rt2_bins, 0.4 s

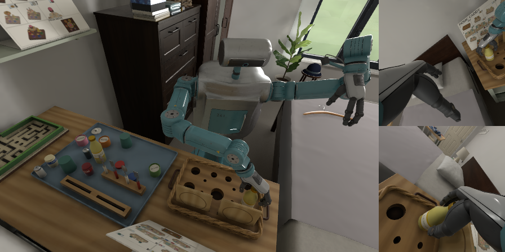R 619 38 115, 1 -2 -100, 53 85 -1, 64, tips 15 6 125, 21 85 125, 4 84 126. L 431 320 394, 0 0 -100, -100 0 0, 96, tips 15 12 123, 21 -106 124, 4 -106 125. Base. Camera 986 -222 778, -75 1 -66, -3 100 4

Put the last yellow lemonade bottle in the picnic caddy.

0 128 128 169 128 128 128 92 128 129 128 128 128 128 128 128 128 128 128 128 128 128 128 0 128 128 128 128 128 128 128 128 128 128 128 128
